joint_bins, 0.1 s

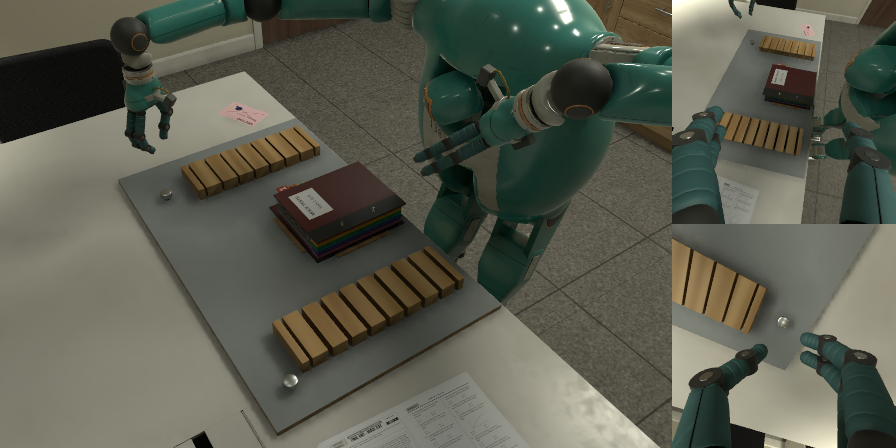R joints 77 67 -57 56 86 -91 -18, 568 -469 182, 0 0 -100, 92 39 0, 36, tips 0 -27 145, 12 26 147, -12 26 147. L joints 119 103 -90 132 -37 53 -134, 324 145 387, 4 -71 -71, -100 -5 -1, 126, tips 0 75 145, 12 -74 147, -12 -74 147. Torso joints 468. Base. Camera 983 644 947, -47 -57 -67, -77 64 0

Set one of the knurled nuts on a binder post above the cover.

125 130 142 134 121 123 130 72 128 128 128 128 128 128 128 128 128 112 130 153 129 128 130 132 255 128 128 128 128 128 128 128 128 128 122 128 128 128
